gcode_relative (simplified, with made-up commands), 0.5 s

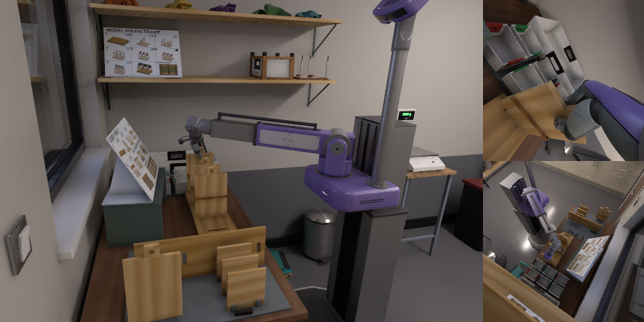R 573 -454 238, -37 0 -93, 11 -99 -4, 7, tips 16 36 122, 21 58 122, 4 57 123, -12 56 119, -28 56 107. Base. Camera 820 1174 757, -27 -91 -31, -96 27 3

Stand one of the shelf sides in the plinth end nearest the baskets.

G91 G1 X-1.5 Y1.1 Z-11.8 A0.0 B-0.2 C0.0 S0.0
